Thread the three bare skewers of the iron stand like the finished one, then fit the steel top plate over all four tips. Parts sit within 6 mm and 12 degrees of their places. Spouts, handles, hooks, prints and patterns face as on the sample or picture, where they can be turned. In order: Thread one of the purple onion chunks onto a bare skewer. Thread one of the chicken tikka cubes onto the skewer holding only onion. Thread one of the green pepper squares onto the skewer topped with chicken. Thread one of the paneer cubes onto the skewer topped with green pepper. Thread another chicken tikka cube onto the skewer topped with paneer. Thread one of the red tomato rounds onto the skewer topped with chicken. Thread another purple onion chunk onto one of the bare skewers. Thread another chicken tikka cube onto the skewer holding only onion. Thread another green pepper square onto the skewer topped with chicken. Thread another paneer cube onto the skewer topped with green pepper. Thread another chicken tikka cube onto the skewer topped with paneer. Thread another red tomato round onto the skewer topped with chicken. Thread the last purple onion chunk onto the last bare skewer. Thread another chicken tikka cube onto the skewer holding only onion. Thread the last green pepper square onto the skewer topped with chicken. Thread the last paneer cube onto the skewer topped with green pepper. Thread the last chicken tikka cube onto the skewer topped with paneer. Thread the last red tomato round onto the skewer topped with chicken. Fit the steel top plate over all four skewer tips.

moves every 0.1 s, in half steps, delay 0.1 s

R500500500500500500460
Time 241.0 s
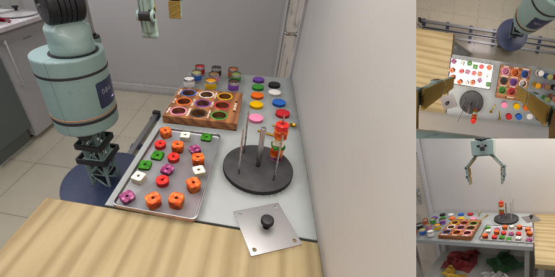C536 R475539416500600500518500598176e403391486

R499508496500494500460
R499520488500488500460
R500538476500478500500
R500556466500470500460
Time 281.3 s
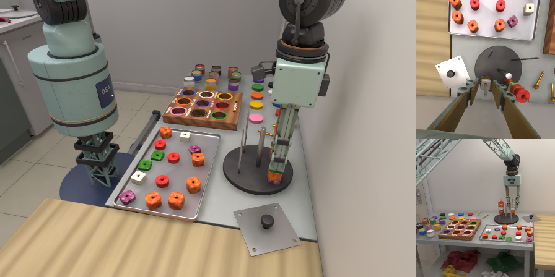C536 R544599373500600500525500597042e467453437

R500430500
R497416500
R482422495
R460440489501502502500
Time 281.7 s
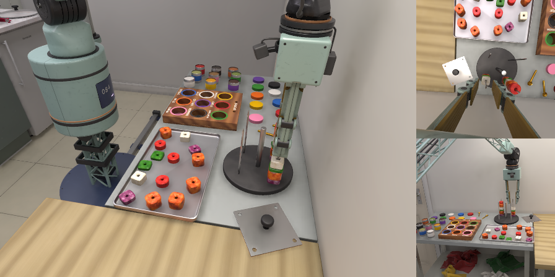C536 R544584372501600499525500597042e461445441

R435464480501504502500
R411482474501504502500
R401500469501504502500
R399516470501506502500
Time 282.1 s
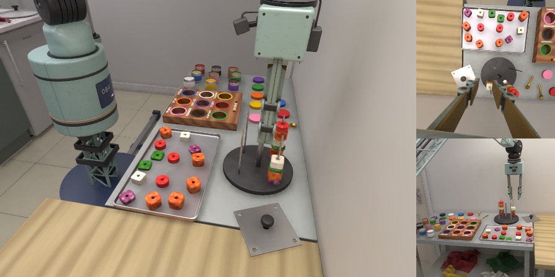C536 R531577369500600499527501596042e454438440

R402526471501506502500
R405534471501504502500
R410544472501504502500
R411550474500504503500
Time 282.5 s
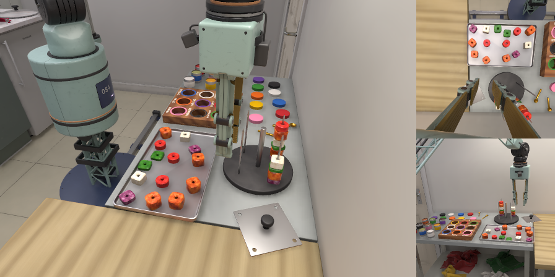C536 R507583361501600500531499595042e440433434

R417558475500504503500
R424564478500504503500
R436572481500506503500
R448570485
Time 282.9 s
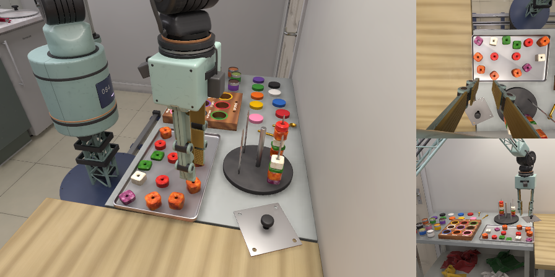C536 R490596356501600501534499594042e435436426

R467558491500504503500
R484538494
R494522499498502501500
R498512501
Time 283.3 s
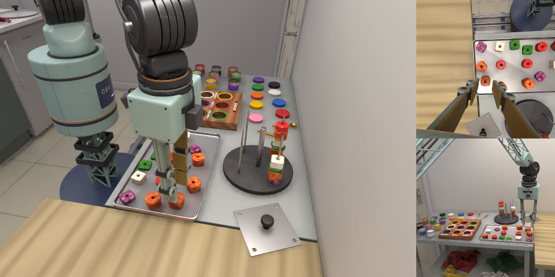C536 R484607354500600501537499593042e435440422

R500506500
hold
hold
hold
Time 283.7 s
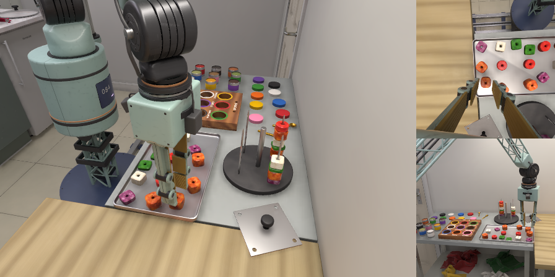C536 R484609354500600500537500593042e435440422

R500514500
R500528500
R500530500
R500520500
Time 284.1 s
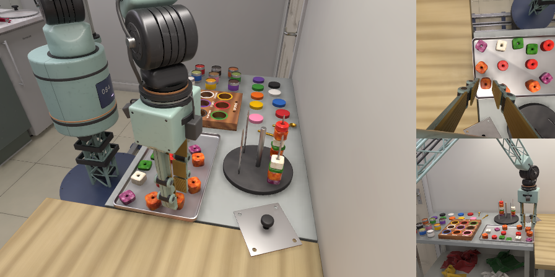C536 R484613354500600500537500593042e436442421

R500510500
R500506500
hold
R500500500500500500487
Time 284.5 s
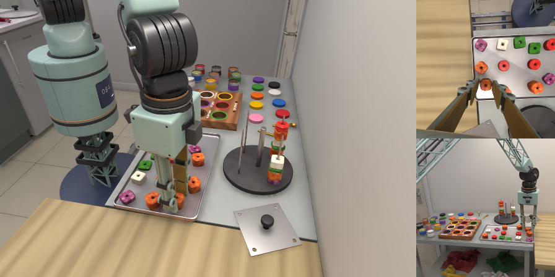C536 R484615354500600500537500593042e437444420

hold
hold
hold
hold
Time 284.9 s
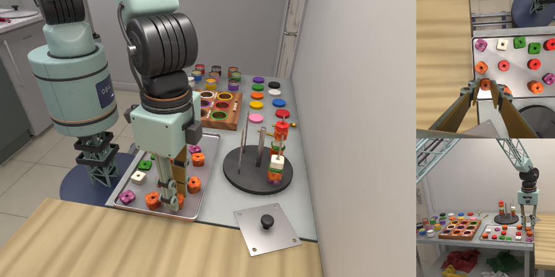C536 R484615354500600500537500593031e437444420

hold
R500478500500500500496
R503452500
R513422505500498500500
R531408510
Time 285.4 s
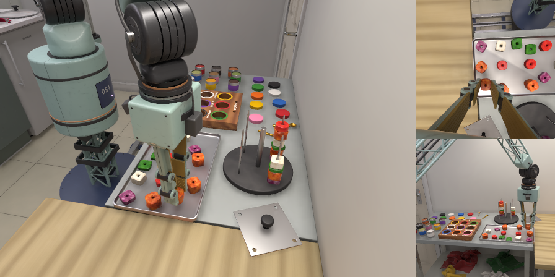C536 R484608354501600500537500593031e436441422

R556410517501496502500
R576424522501494502500
R590440525501494502500
R595446529500494500500
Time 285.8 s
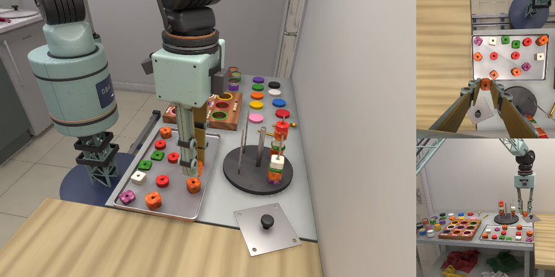C536 R497590358500600500534500594031e437434430

R599454531
R601458530500496497500
R604462530500494497500
R604466530500494497500
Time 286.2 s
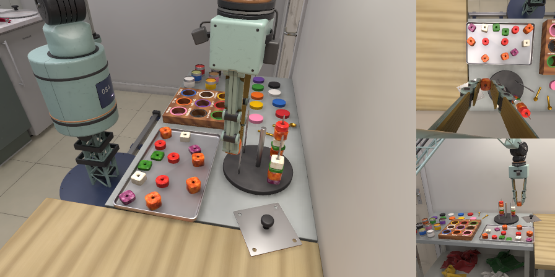C536 R521578365499600500530501595031e449436438

R601472530502494499500
R594478527500494497500
R574488522500496497500
R549496515500496497500
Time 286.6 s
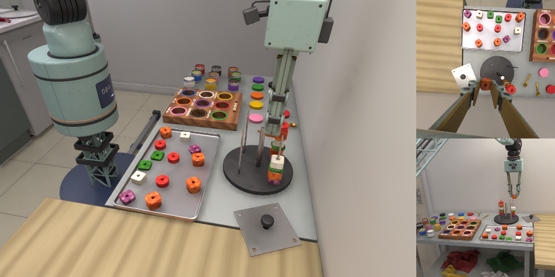C536 R539573371499600500527501596031e457440441

R527502508
R512504504
R503506500
hold
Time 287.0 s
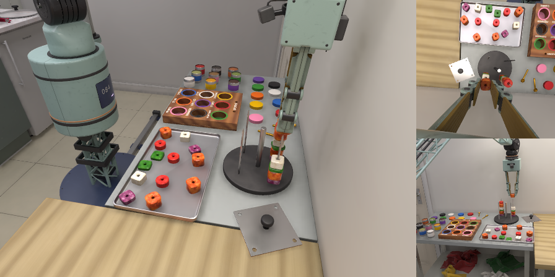C536 R544573373500600500525500597031e461443442

hold
hold
R502510499
R502520499
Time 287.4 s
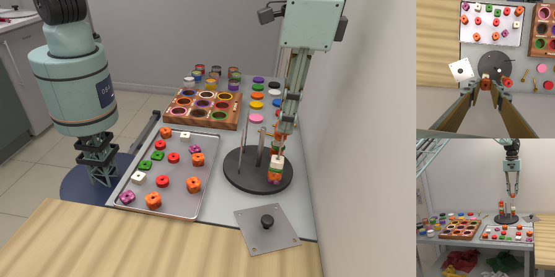C536 R544574373500600500525500597031e461443442

R500526500
R498528501
R500544500
R500566500
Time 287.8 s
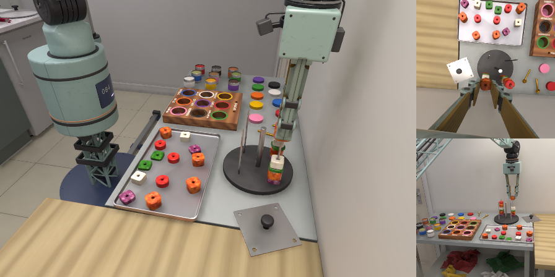C536 R544580372500600500525500597031e462446441

R500574500
R500566500
R500546500
R500528500
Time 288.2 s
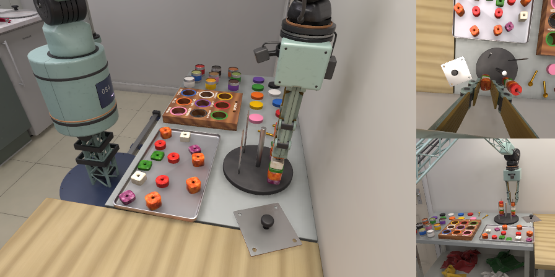C536 R544592372500600500525500597031e465450439

hold
hold
hold
R500506500500500500511
hold
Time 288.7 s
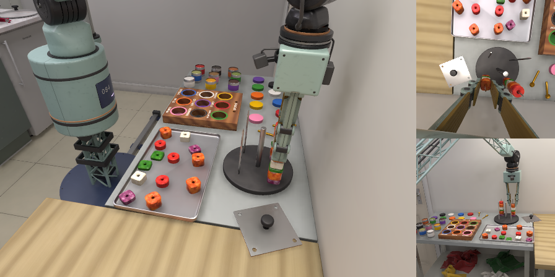C536 R544593372500600500525500597031e465451438

hold
hold
hold
hold
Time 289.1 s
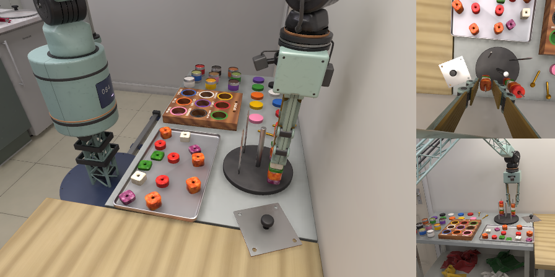C536 R544594372500600500525500597042e465451438

R500490500
R500472500
R498450501
R496436501
